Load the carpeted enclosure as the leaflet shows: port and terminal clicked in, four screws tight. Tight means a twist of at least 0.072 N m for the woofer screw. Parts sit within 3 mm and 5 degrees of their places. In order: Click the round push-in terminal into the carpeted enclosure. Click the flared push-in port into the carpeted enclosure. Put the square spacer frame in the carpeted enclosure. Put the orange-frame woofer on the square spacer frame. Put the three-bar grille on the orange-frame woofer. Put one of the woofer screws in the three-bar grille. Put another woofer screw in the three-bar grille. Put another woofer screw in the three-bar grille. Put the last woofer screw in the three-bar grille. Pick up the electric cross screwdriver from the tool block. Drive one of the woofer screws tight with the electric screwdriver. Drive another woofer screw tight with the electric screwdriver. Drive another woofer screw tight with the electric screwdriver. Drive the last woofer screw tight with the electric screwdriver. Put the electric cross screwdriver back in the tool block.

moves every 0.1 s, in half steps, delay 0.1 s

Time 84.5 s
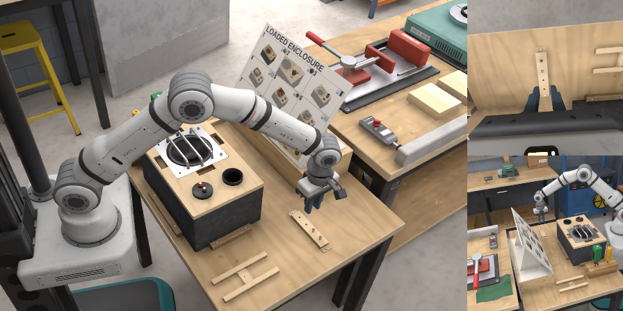C545 R564760459500600501416501446022e481657454

R513582490
R504564496
R500544500
R500530500
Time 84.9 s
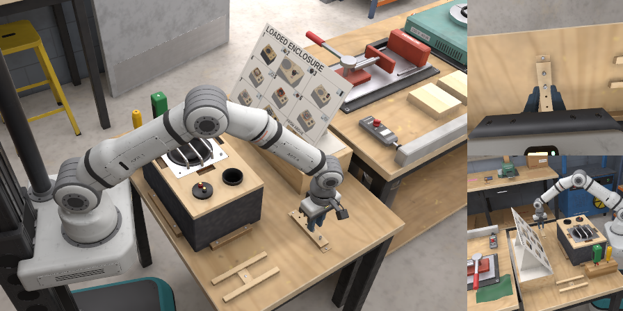C545 R566776457500600501416501446022e489666453

R499516501
hold
hold
hold
R500500500
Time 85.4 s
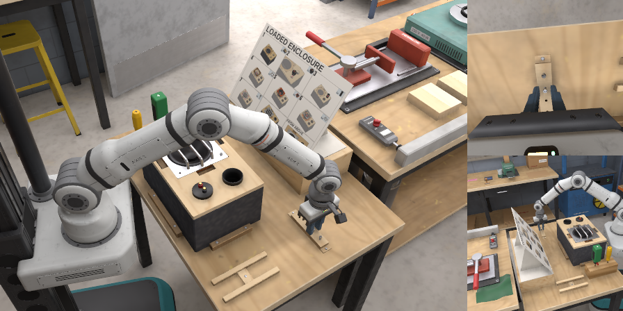C545 R566779457501600500416501446022e490668453

hold
hold
R500500500500500500478
hold
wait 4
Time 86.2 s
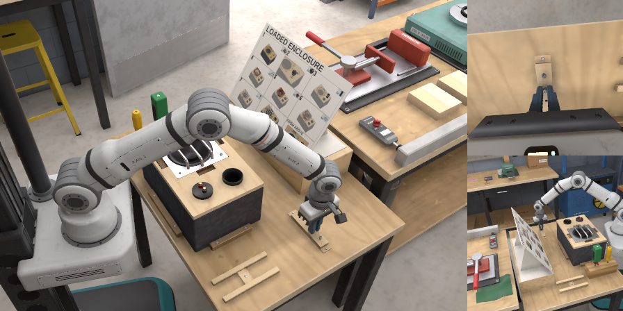C545 R566779457501600500416501446008e490668453

hold
hold
R500478500
R500456500
R497432500
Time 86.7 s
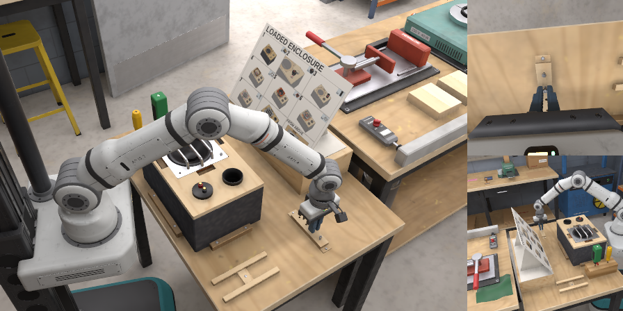C545 R567776457501600500416501446008e490668453

R493420501
R486404506
R475398511
R459400519
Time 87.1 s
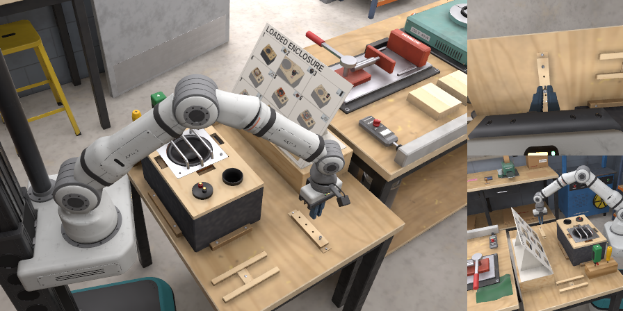C545 R564759457501600501416501446008e484659453

R446408523
R434416530
R424426534
R414438539
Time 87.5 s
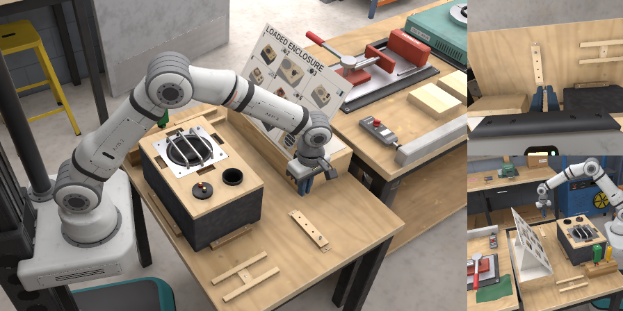C545 R552741463501600501416501446008e470646454

R407446540
R401456543
R398464543
R397472544
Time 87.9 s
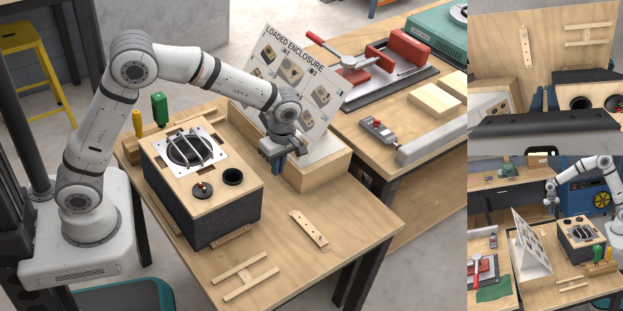C545 R533731471501600500416501446008e452635456

R397476544
R396480546
R396482546
R394482547
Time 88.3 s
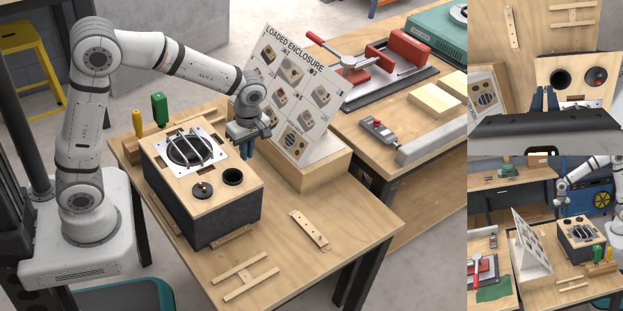C545 R511726480501600500416501446008e434628456

R394480547
R396480546
R396482546
R396486546
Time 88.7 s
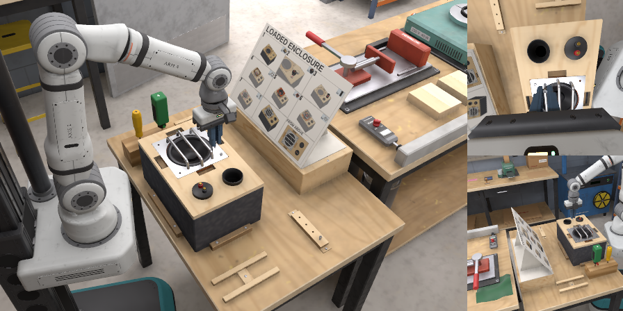C545 R490722489501600500416501446008e417625453

R394488547
R394494547
R394502547
R400516544
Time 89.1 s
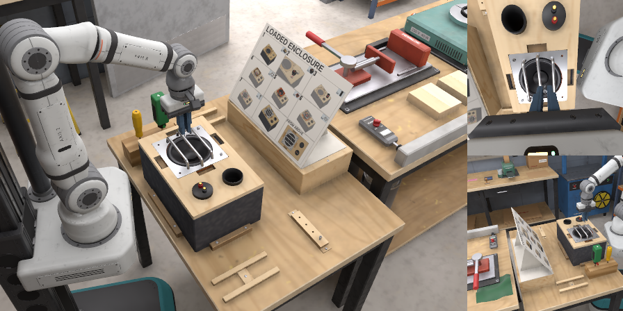C545 R468721499501600501416501446008e404624446

R408530541
R429548531
R453558521
R477552511
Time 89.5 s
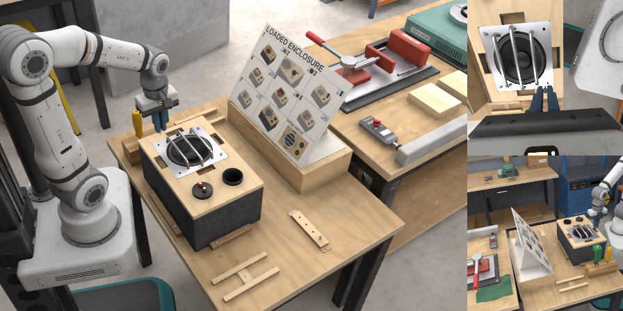C545 R451728506501600501416501446008e402624441

R492536506
R499516501500500500500
R500504500
R500500500
